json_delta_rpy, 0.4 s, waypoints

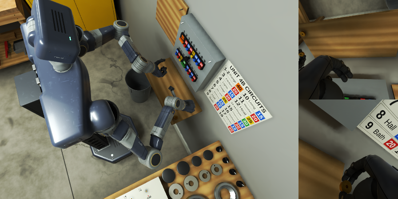R 552 -229 963, 7 -5 -100, 98 -21 7, 19, tips 16 29 124, 24 63 125, 7 64 125, -10 43 56, -22 42 51. L 512 43 1126, 91 34 -22, 6 42 90, 39, tips 15 -20 124, 23 -74 125, 6 -74 126, -10 -40 66, -22 -39 59. Base. Camera 141 -443 1989, 20 34 -92, 90 -44 3

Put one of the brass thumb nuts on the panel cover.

{"right": {"position": {"x": -11.3, "y": 16.3, "z": 71.3}, "rotation": {"roll": -6.7, "pitch": -15.7, "yaw": 1.4}, "grip": 0.04, "thumb": {"thumb_x": 2.2, "thumb_y": 19.1, "thumb_z": -6.1}, "index": {"index_x": -1.5, "index_y": -9.2, "index_z": -2.9}, "middle": {"middle_x": -0.6, "middle_y": -9.4, "middle_z": -3.7}, "ring": {"ring_x": -0.1, "ring_y": 0.3, "ring_z": -0.1}, "little": {"little_x": 0.4, "little_y": 0.0, "little_z": -0.1}}, "left": {"position": {"x": -41.1, "y": 33.7, "z": -58.6}, "rotation": {"roll": -19.1, "pitch": 9.2, "yaw": 21.2}, "thumb": {"thumb_x": 0.0, "thumb_y": -0.2, "thumb_z": 0.0}, "index": {"index_x": 0.1, "index_y": -0.2, "index_z": 0.6}, "middle": {"middle_x": 0.0, "middle_y": 0.1, "middle_z": 0.0}, "ring": {"ring_x": -0.1, "ring_y": 0.4, "ring_z": -0.5}, "little": {"little_x": 0.3, "little_y": 0.0, "little_z": 0.1}}, "base": {"forward": -0.2, "left": 0.0, "turn_left": 0.0}}
